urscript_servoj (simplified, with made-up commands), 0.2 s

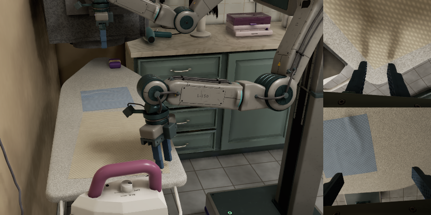R joints 48 0 68 0 -116 0, 724 -239 1084, 0 0 -100, 0 -100 0, 110. L joints 26 14 74 5 -107 -49, 600 391 912, -12 12 -99, -69 -73 0, 32. Torso joints 918. Camera 764 1209 1482, -17 -88 -44, -98 19 0
right: servoj([0.8335, 0.0000, 1.1870, 0.0000, -2.0188, 0.0003])
right: rq_move(0)
left: servoj([0.4623, 0.2417, 1.2931, 0.0904, -1.8722, -0.8534])
left: rq_move(180)
set_torso([0.918])

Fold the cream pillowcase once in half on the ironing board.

left: servoj([0.4590, 0.2387, 1.2796, 0.0876, -1.8549, -0.8534])
